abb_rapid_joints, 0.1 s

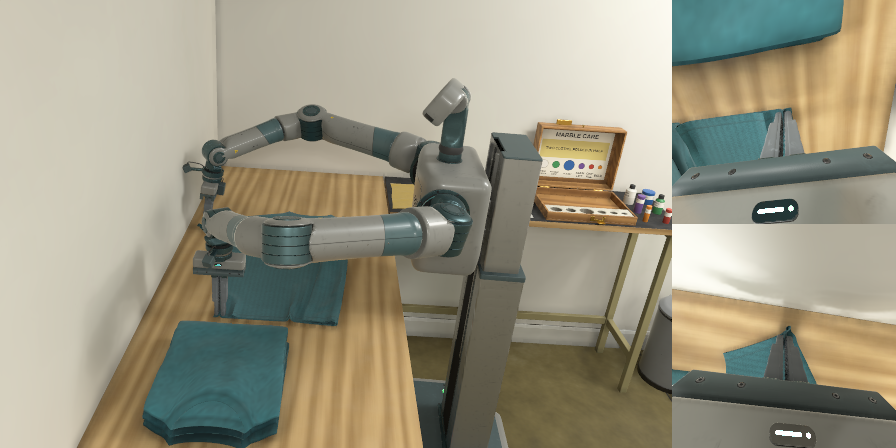R joints 98 29 -114 64 -79 68 -150, 790 -272 16, 13 1 -99, 6 -100 0, 4. L joints 101 37 -113 98 -84 72 -29, 630 221 15, 0 0 -100, 100 6 0, 4. Torso joints 601. Base. Camera 294 1627 977, 3 -90 -44, -100 -6 6
T_ROB_R: MoveAbsJ [97.6,29.0,-114.0,64.5,-78.8,67.9,-150.1], vmax, fine, tool0;
T_ROB_R: g_MoveTo 4.3;
T_ROB_L: MoveAbsJ [101.0,37.4,-113.1,97.8,-83.6,72.4,-29.2], vmax, fine, tool0;
T_ROB_L: g_MoveTo 4.4;
Set_torso [600.6];
Set_base [0.0,0.0,0.0];

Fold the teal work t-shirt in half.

T_ROB_R: MoveAbsJ [99.6,31.4,-114.8,70.6,-80.9,66.7,-146.2], vmax, fine, tool0;
T_ROB_R: g_MoveTo 6.3;
T_ROB_L: MoveAbsJ [101.5,38.2,-113.3,99.9,-84.9,71.9,-27.6], vmax, fine, tool0;
T_ROB_L: g_MoveTo 0.0;
Set_base [-0.1,0.0,0.0];
